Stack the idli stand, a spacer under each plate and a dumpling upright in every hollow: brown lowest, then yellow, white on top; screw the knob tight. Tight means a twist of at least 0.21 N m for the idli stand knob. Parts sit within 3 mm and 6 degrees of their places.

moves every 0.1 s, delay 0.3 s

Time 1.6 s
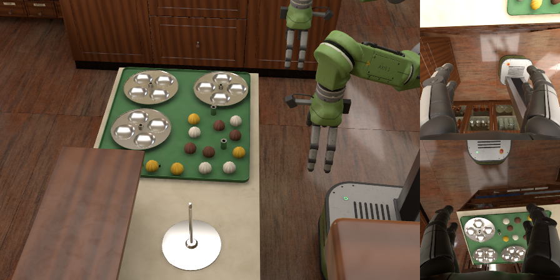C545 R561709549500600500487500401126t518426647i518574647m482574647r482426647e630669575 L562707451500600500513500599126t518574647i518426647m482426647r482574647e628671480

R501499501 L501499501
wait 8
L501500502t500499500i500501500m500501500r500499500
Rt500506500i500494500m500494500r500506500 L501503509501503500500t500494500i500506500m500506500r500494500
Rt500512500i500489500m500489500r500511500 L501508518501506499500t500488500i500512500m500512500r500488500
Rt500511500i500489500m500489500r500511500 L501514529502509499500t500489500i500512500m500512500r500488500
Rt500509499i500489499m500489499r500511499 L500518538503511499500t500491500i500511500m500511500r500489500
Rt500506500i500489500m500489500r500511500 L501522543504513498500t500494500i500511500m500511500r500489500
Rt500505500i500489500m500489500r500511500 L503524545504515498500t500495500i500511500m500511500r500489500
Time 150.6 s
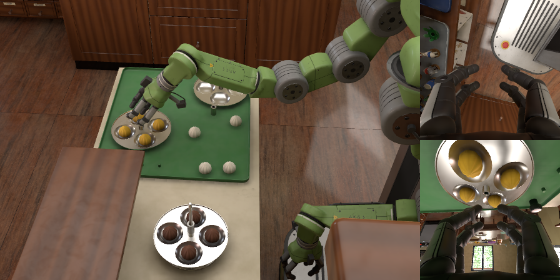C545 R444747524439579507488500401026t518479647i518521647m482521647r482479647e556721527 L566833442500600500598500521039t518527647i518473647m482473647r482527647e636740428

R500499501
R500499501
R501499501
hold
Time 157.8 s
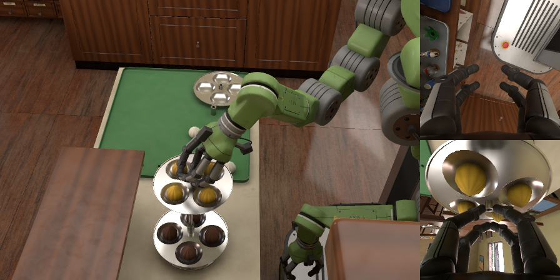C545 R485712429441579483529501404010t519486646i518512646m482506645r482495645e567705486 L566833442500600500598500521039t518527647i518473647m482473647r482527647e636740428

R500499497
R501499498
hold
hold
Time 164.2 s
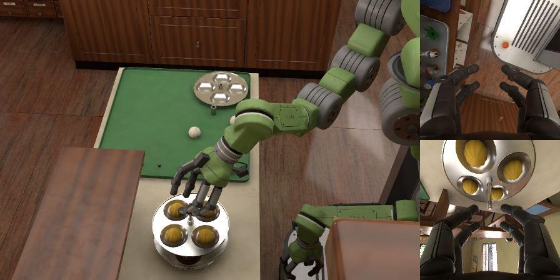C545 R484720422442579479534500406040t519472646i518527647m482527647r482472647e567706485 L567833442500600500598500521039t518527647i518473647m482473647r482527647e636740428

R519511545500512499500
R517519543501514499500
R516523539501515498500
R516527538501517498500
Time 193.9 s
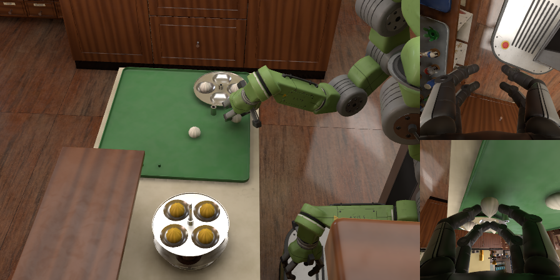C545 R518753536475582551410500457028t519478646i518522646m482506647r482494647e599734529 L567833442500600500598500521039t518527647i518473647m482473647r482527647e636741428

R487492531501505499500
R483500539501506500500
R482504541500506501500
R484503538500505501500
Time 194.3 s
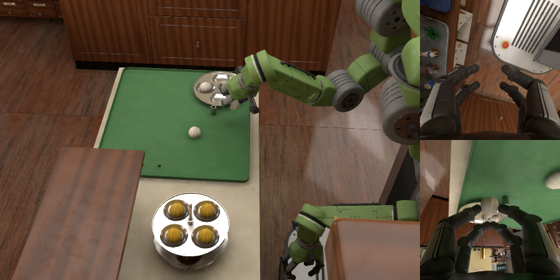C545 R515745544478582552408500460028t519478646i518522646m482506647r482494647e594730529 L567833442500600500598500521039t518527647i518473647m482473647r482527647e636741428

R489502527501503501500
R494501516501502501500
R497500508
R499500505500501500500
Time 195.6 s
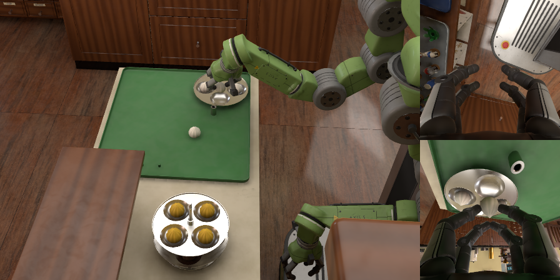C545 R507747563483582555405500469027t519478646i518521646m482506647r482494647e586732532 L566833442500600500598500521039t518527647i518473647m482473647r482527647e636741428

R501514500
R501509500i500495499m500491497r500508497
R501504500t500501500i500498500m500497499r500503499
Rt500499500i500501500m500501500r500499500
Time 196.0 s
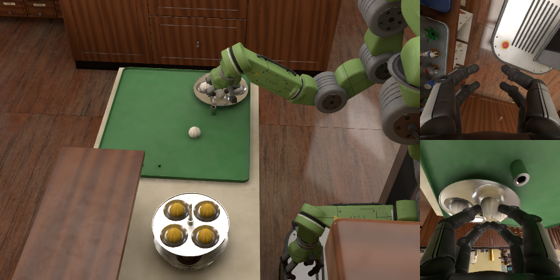C545 R506756563483582555405501469027t519478646i518521646m482506647r482494647e588736532 L566833442500600500598500521039t518527647i518473647m482473647r482527647e636741428

Rt500498500i500501500r500499500
Rt500498500i500502500m500502500r500498500
Rt500498500i500502500m500502500r500498500
R501500500t500493500i500508500m500511499r500489499
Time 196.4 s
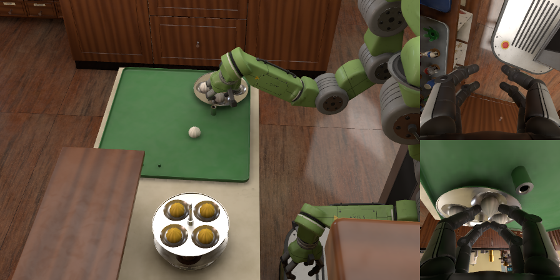C545 R507758563483582555405500469030t519477646i518523646m482507648r482493648e588736532 L566833442500600500598500521039t518527647i518473647m482473647r482527647e636741428

Rt500494500i500506500m500516499r500484499
Rt500497500i500503500m500516499r500484499
Rt500500501r500490500
Rm500505500
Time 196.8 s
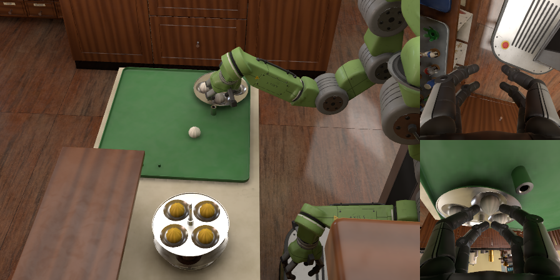C545 R507758563482582555405500469035t519474646i518525646m482510647r482490647e588736532 L566833442500600500598500521039t518527647i518473647m482473647r482527647e636741428

Rm500501500r500499500
Rt500503499i500494499m500495499r500505499
Rt500503499
Rt500503499
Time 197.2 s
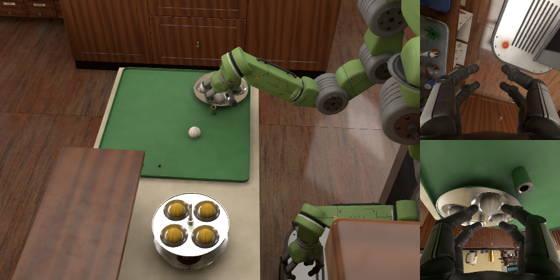C545 R507758563482582555405500469040t519473647i518528646m482525646r482475647e588736532 L567833442500600500598500521039t518527647i518473647m482473647r482527647e636741428

R501498500t500497501i500504501m500506501r500493501
R501490500t500496501r500492501
R500482499m500507501
R500477498t500499500
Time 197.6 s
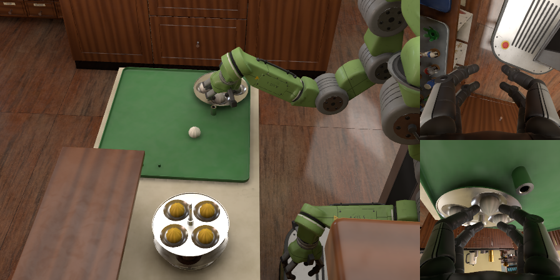C545 R507758563483582555405500469032t519475646i518523646m482521646r482479646e588737532 L566833442500600500598500521039t518527647i518473647m482473647r482527647e636741428

R498475495
R493480485
R488489474
R483497465e483489488
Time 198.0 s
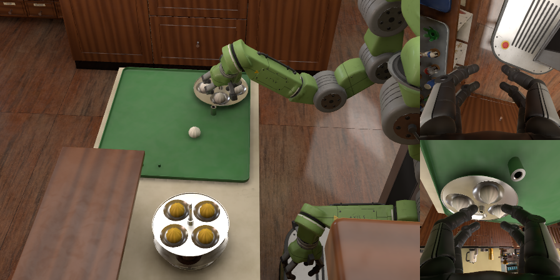C545 R506750562482582554405500469040t519472647i518528647m482528647r482472647e586734532 L566833442500600500598500521039t518527647i518473647m482473647r482527647e636741428

R479501459e481489485
R478503456e479491483
R478504456e478492481
R480503458e480490481
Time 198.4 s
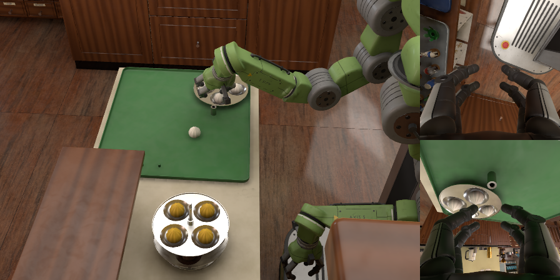C545 R500746549483582555405501469040t519472647i518528647m482528647r482472647e580729528 L566833442500600500598500521039t518527647i518473647m482473647r482527647e636741428

R482502463499499501500e483490483
R488502474
R494501485
R497500492
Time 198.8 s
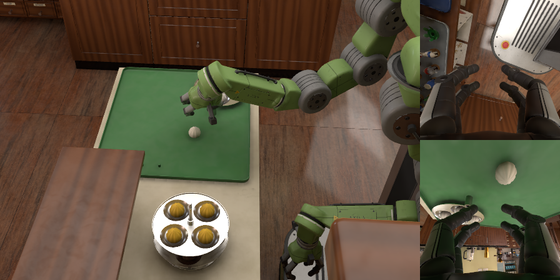C545 R490748531483582555405501469040t519472647i518528647m482528647r482472647e570724520 L566833442500600500598500521039t518527647i518473647m482473647r482527647e636741428

R498500496
R499500497
R500500498
hold
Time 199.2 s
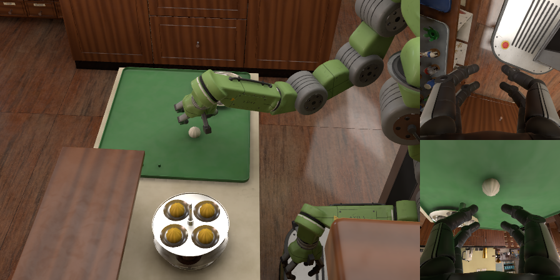C545 R486748524482582555405500469040t519472647i518528647m482528647r482472647e566722516 L566833442500600500598500521039t518527647i518473647m482473647r482527647e636741428

hold
hold
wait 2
R501499501
hold
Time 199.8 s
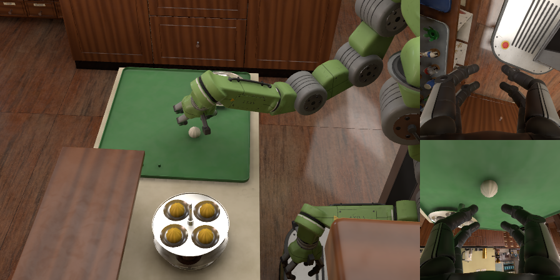C545 R486748523482582554405500469040t519472647i518528647m482528647r482472647e566722516 L566833442500600500598500521039t518527647i518473647m482473647r482527647e636741428

hold
R502507501
R502515501
R501518500
R501517500
R501515500
R501513500
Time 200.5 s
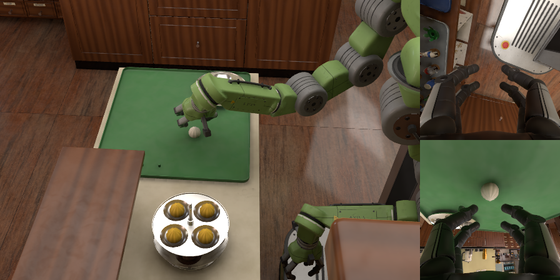C545 R486753524482582554405500469040t519472647i518528647m482528647r482472647e566724516 L566833442500600500598500521039t518527647i518473647m482473647r482527647e636741428

R501507500
hold
hold
Rt500503500i500497500m500497500r500503500
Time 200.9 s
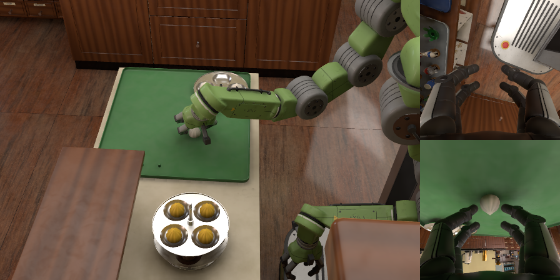C545 R486759523482582555405500469040t519472647i518528647m482528647r482472647e567727516 L566833442500600500598500521039t518527647i518473647m482473647r482527647e636741428

R501499501t500506500i500495500m500495500r500505500
Ri500495500m500495500r500505500
Rt500506500i500495500m500495500r500505500
Rt500501500i500499500m500495500r500505500
Rm500495500r500505500
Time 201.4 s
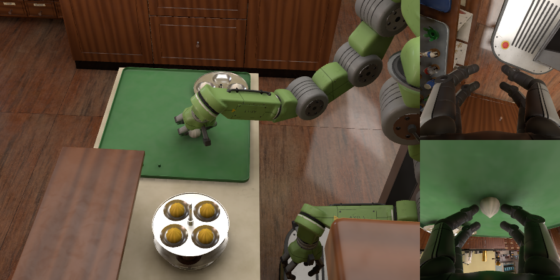C545 R486759523482582554405500469036t519474647i518526647m482526647r482474647e567727516 L566833442500600500598500521039t518527647i518473647m482473647r482527647e636741428

Ri500500499m500495500r500505500
Rm500495500r500505500
Rm500495500r500505500
Rm500495500r500505500
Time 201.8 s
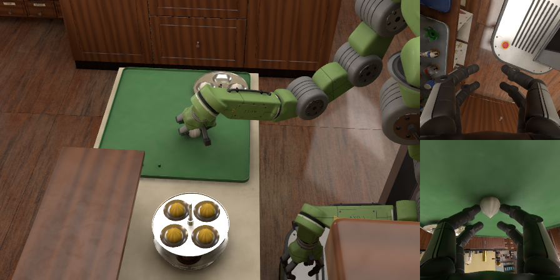C545 R486759523482582554405500469033t519476647i518525647m482520647r482480647e567727516 L566833442500600500598500521039t518527647i518473647m482473647r482527647e636741428

Rm500495500r500505500
Rm500495500r500505500
Rm500495500r500505500
Rm500495500r500505500
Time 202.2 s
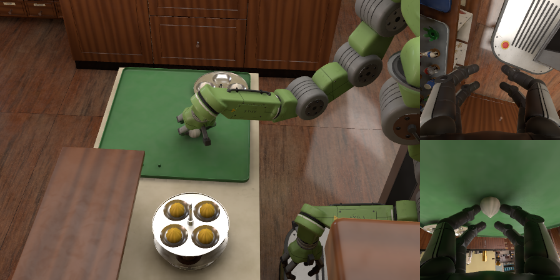C545 R486759523482582554405500469033t519476647i518525646m482514647r482486647e567727516 L566833442500600500598500521039t518527647i518473647m482473647r482527647e636741428

Rm500495500r500505500
Rt500502499m500499499r500501499
Rt500506498i500494498m500495497r500505497
Rt500507498i500491498m500493496r500507496
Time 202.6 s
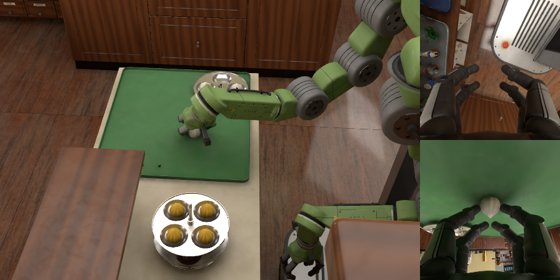C545 R486759523482582554405500469033t519476647i518526646m482509647r482491647e567727516 L566833442500600500598500521039t518527647i518473647m482473647r482527647e636741428

hold
hold
R501490500
R501480501
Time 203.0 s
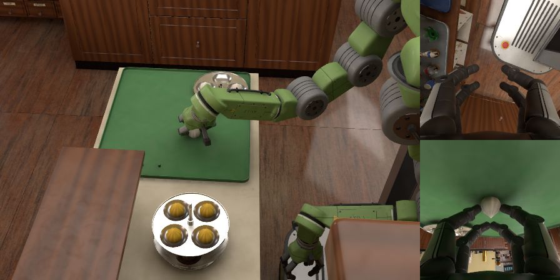C545 R486759523482582554405500469030t519479646i518525646m482506645r482494645e567727516 L566833442500600500598500521039t518527647i518473647m482473647r482527647e636741428

R501473502
R503472504
R506477514500501500500
R509485525500502500500
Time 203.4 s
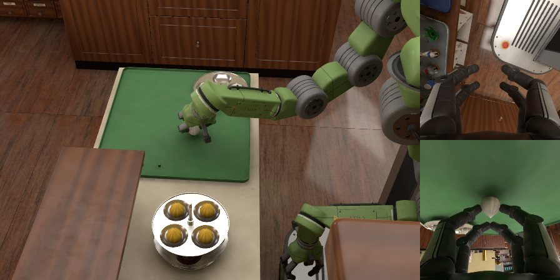C545 R486755523482582554405500468029t519479646i518524646m482506645r482494645e567725516 L566833442500600500598500521039t518527647i518473647m482473647r482527647e636741428

R513493538500503500500
R517499547501503500500
R518502550501503499500
R518502550500503499500
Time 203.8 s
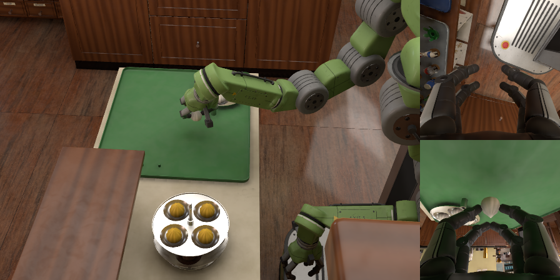C545 R489745529482582554405499469028t519479646i518523646m482506645r482494645e568722518 L566833442500600500598500521039t518527647i518473647m482473647r482527647e636741428

R518502550500503500500
R518501550501504500500
R518501551501504500500
R518502550501503500500e512505516
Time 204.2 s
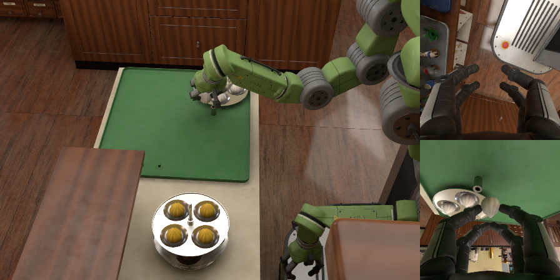C545 R496746550485582555404500473028t519479646i518523646m482506645r482494645e574727527 L566833442500600500598500521039t518527647i518473647m482473647r482527647e636741428

R517502547501503500500e511504514
R516502544500503500500e509503513
R512501531
R508499518501501500500
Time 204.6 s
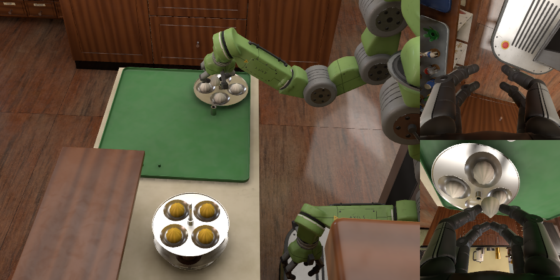C545 R504747573487582556402500478028t519479646i518523646m482506645r482494645e580731535 L566833442500600500598500521039t518527647i518473647m482473647r482527647e636741428

R505499509
R502499505
R501500503
R501500502
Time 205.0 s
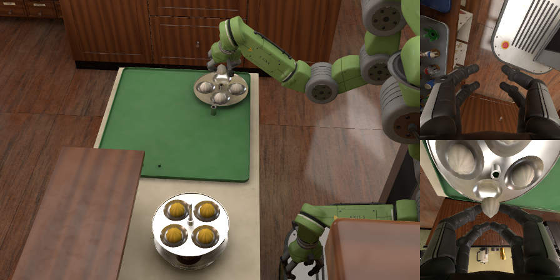C545 R509747587489582556402500481028t519479646i518523646m482506645r482494645e583732539 L566833442500600500598500521039t518527647i518473647m482473647r482527647e636741428

R502499501
hold
R501499500
hold
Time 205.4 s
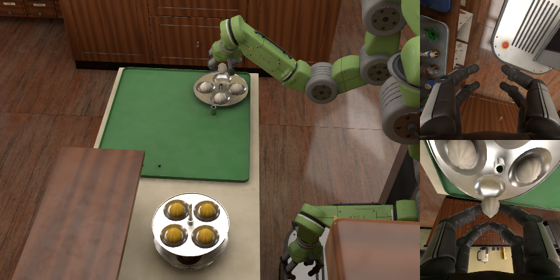C545 R510748589489582556402500481028t519479646i518523646m482506645r482494645e583732540 L566833442500600500598500521039t518527647i518473647m482473647r482527647e636741428

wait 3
R501499499
hold
Ri500492498m500493498r500507498
hold
hold
R500508499
R500516499
R500519500500501500500
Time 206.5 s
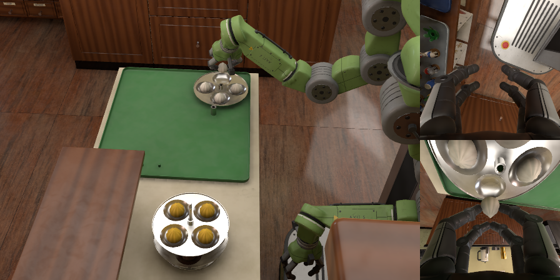C545 R510747589489582556402500481027t519479646i518523646m482506646r482494646e584732540 L566833442500600500598500521039t518527647i518473647m482473647r482527647e636741428

R500518500
R501513499
R501509499t500504499i500494498m500495497r500505497
Rt500501499i500498499m500498499r500502499
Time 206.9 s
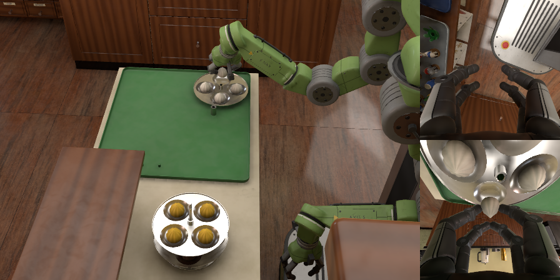C545 R510753589490582557402500482027t519479646i518523646m482506646r482494646e585734539 L566833442500600500598500521039t518527647i518473647m482473647r482527647e636741428

R501501500t500499500i500501500m500501500r500499500
Rt500499500i500501500m500501500r500499500
Rt500498500i500502500m500502500r500498500
Rt500497500i500503500m500503500r500497500
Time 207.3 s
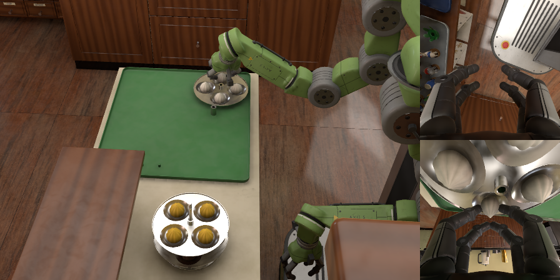C545 R510758589490582557402500482028t519479646i518523646m482506646r482494646e586736539 L566833442500600500598500521039t518527647i518473647m482473647r482527647e636741428

Rt500494500i500506500m500507500r500493500
Rm500514500r500486500
Rt500498500i500503500m500515500r500485500
Ri500499500
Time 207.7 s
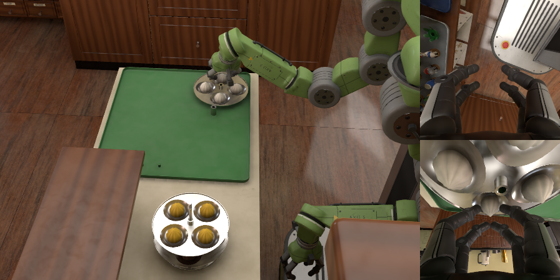C545 R510758589490582556402500482034t519476646i518526646m482509646r482491646e586736539 L566833442500600500598500521039t518527647i518473647m482473647r482527647e636741428

Rt500499501
Rt500501501
Rt500501500i500499500m500499500r500501500
Rt500505499i500493499m500493499r500507499
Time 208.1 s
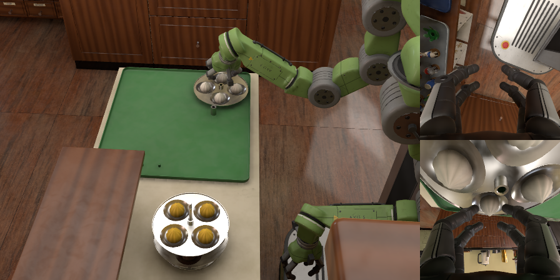C545 R510758589490582556402500482039t519473646i518529646m482524646r482476646e586736539 L566833442500600500598500521039t518527647i518473647m482473647r482527647e636741428

Rt500500499i500498501m500501501r500499501
R501498500t500496500i500502500m500505500r500495500
R501490500i500504501m500507501r500493501
R500482500i500503500
R500477498m500502500r500498500
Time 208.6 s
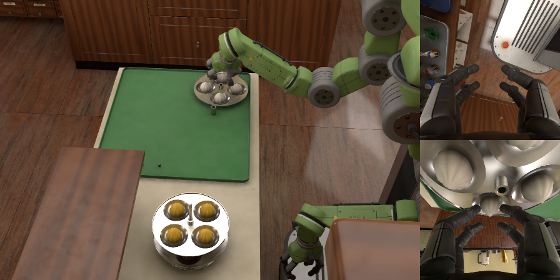C545 R510758589490582556402500482032t519477646i518524646m482521646r482479646e586736539 L566833442500600500598500521039t518527647i518473647m482473647r482527647e636741428

R500475495t500502500i500497500m500497500r500503500
R498480485t500504500i500495500m500495500r500505500
R496488473501500500500t500504500
R494496463t500501500i500498500
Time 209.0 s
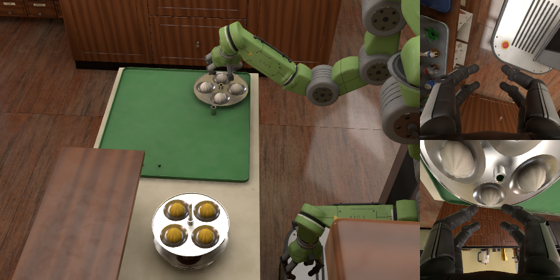C545 R510751589489582556402500482041t519472646i518528647m482528647r482472647e584734539 L566833442500600500598500521039t518527647i518473647m482473647r482527647e636741428

R492501456502500500500t500505499i500493498m500493498r500507498
R491503453t500501500i500499500m500498500r500502500
R492504453501500501500t500504499i500494498m500494498r500506498
R493503455501500501500t500499501i500502501m500503501r500497501
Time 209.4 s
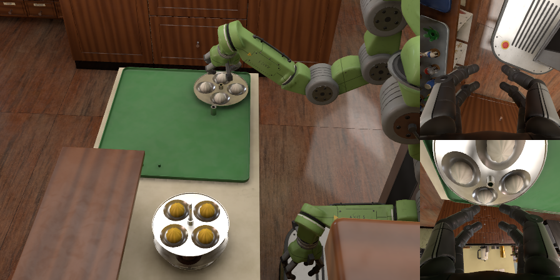C545 R508746578489581557402500482033t519475646i518524647m482523647r482477647e582731536 L566833442500600500598500521039t518527647i518473647m482473647r482527647e636741428

R494503460501500500500
R495502472
R497501484500500500500
R499500492
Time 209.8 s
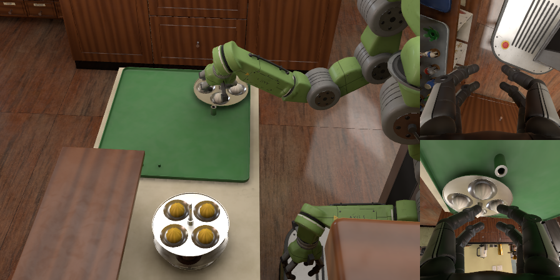C545 R504747557489579560402500482026t519478646i518520645m482519646r482481646e580730529 L566833442500600500598500521039t518527647i518473647m482473647r482527647e636741428

R500500495
R501500497
R501500499
hold
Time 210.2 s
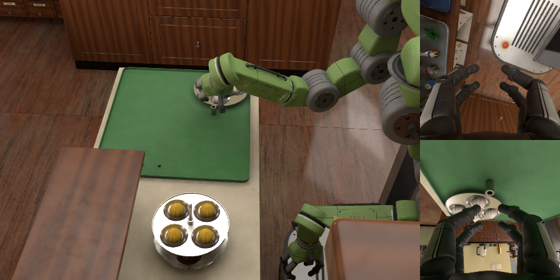C545 R502748548489579560402500482030t519477647i518522647m482523647r482477647e578728526 L566833442500600500598500521039t518527647i518473647m482473647r482527647e636741428

R501499500
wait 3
R501506500
R501513500
R501515501
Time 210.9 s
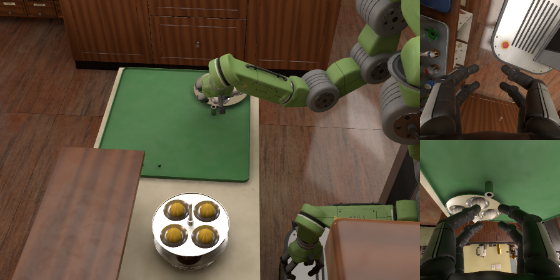C545 R501748547489579560402500482030t519477647i518522647m482523647r482477647e578728526 L566833442500600500598500521039t518527647i518473647m482473647r482527647e636741428

R501515501
R501513500
R501511500
hold
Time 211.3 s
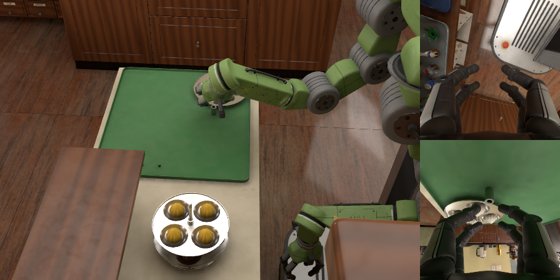C545 R502754547489579560402500482030t519477647i518522647m482523647r482477647e579731526 L566833442500600500598500521039t518527647i518473647m482473647r482527647e636741428

R501501500
R501500500
Rt500505500i500495500m500495500r500505500
hold
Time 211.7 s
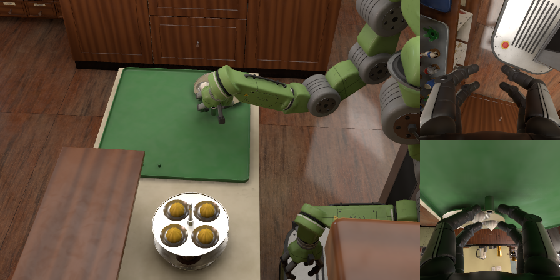C545 R502758547489579560402500482030t519477647i518522647m482523647r482477647e579733526 L566833442500600500598500521039t518527647i518473647m482473647r482527647e636741428

Rt500505500i500495500m500495500r500505500
Rt500505500i500495500m500495500r500505500
Rt500505500i500495500m500495500r500505500
Rt500505500i500495500m500495500r500505500
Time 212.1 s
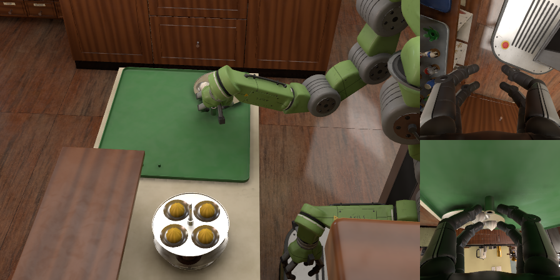C545 R502758547489579560402500482023t519480647i518519647m482520647r482480647e580733526 L566833442500600500598500521039t518527647i518473647m482473647r482527647e636741428

Rt500501500i500499500m500495500r500505500
Rm500495500r500505500
Rt500500499i500500499m500495500r500506500
Rm500494500r500506500
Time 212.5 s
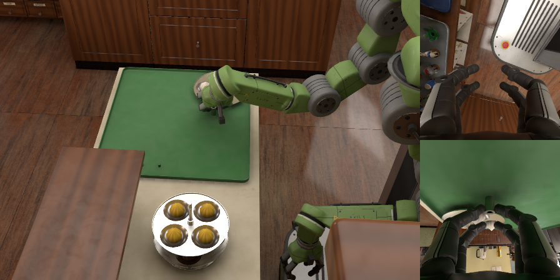C545 R502758547489579560402500482015t519485647i518516647m482514647r482486647e580733526 L566833442500600500598500521039t518527647i518473647m482473647r482527647e636741428

Rm500494500r500506500
Rt500503499i500495499m500497498r500503498
Rt500507498i500490497m500493496r500507496
Rt500508497i500488496m500492495r500509495
